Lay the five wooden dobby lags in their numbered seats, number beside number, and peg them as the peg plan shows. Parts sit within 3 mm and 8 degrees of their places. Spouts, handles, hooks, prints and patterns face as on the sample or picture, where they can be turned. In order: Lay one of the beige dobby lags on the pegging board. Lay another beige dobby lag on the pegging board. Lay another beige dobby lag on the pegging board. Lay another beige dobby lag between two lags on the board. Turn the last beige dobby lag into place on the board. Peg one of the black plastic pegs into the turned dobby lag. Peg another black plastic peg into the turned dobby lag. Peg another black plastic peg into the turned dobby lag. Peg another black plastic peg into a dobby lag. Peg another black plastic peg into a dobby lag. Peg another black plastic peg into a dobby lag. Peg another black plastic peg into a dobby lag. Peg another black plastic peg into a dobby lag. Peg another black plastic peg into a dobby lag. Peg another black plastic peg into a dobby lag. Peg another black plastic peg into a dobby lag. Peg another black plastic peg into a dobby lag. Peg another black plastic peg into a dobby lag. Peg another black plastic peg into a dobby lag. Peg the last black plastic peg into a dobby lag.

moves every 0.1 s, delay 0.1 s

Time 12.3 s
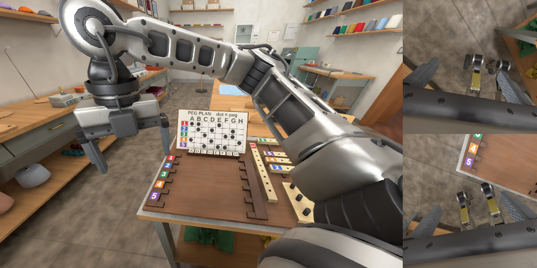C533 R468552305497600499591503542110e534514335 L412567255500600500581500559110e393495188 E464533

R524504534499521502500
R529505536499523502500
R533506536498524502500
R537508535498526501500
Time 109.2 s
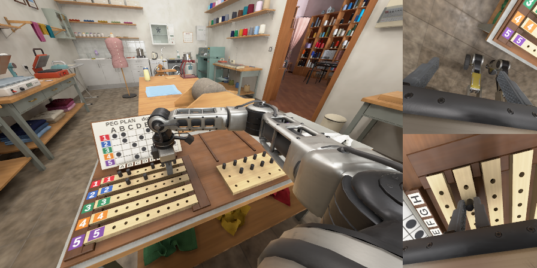C533 R471602341500600500536500407029e543544338 L411567255500600500581500559110e393494188 E464533

hold
R500498500
R500490500
R503481500
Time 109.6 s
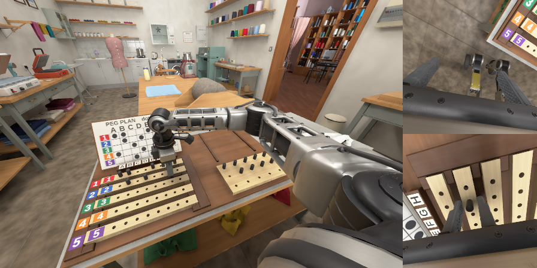C533 R471601341500600500536500407028e543544338 L411567255500600500581500559110e393494188 E464533

R516479500
R532483500
R545491500
R550497500
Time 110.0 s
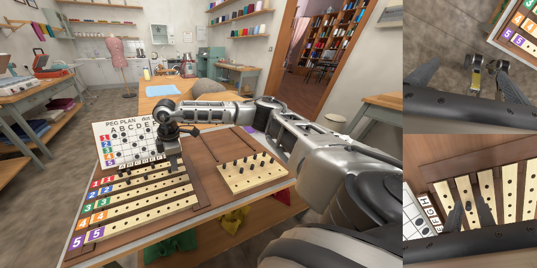C533 R478594341500600500536500407028e550541339 L411567255500600500581500559110e393494188 E464533

R551500499
R552500499
R552501500
R552501500
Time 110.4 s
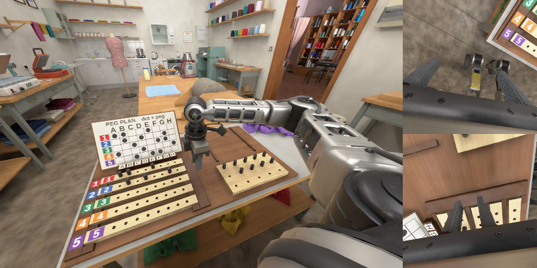C533 R499593341500600500536500407028e571540334 L411567255500600500581500559110e393494188 E464533

R552500500
R551500500
R550500500
R548501500
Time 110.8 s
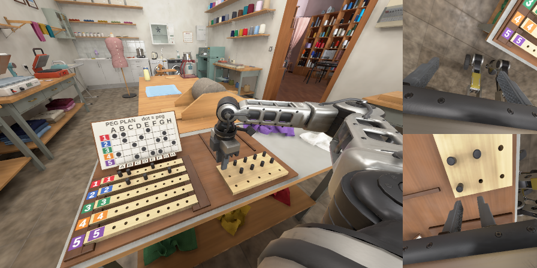C533 R522593341500600500536500407028e592538322 L411567255500600500581500559110e393494188 E464533

R538504499
R525507499
R512505500
hold
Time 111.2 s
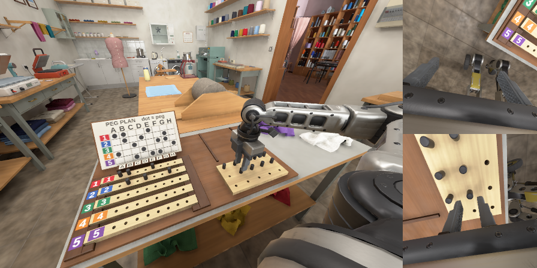C533 R538594340500600500536500407028e603535310 L411567255500600500581500559110e393494188 E464533

hold
hold
hold
R500507501
R500513501
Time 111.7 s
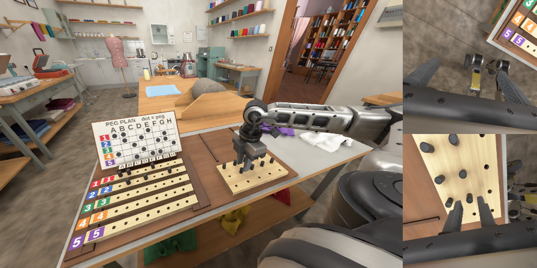C533 R539595340500600500536500407028e604535309 L411567255500600500581500559110e393494188 E464533

R500516500
R500514500
R500509500
R500503500
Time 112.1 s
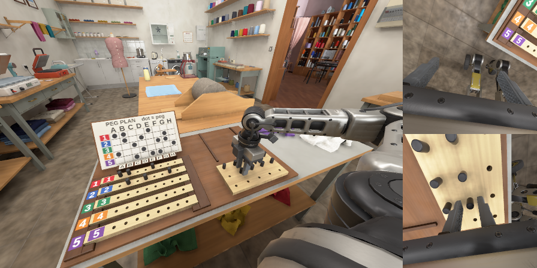C533 R539601340500600499536499407028e603536310 L411567255500600500581500559110e393494188 E464533

hold
R500499500501500500472
hold
R500500500
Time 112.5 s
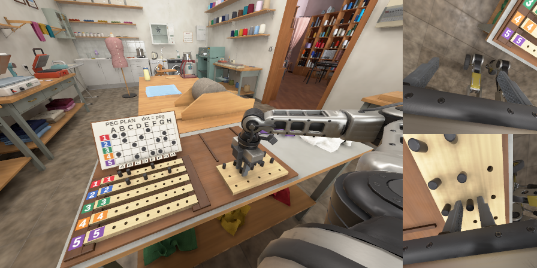C533 R539602340500600500536500407015e603536310 L411567255500600500581500559110e393494188 E464533

hold
R500498500
R500489500
R498479499
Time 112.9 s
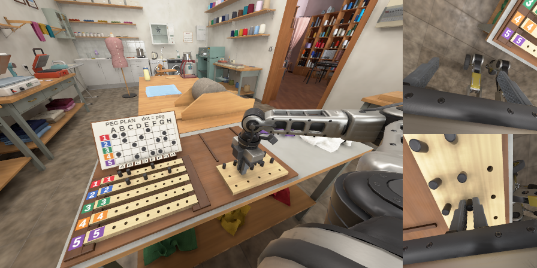C533 R539601340500600500536500407012e603536310 L411567255500600500581500559110e393494188 E464533

R486474496
R471475493
R457484491499500500500e472503532
R449495489e463502537
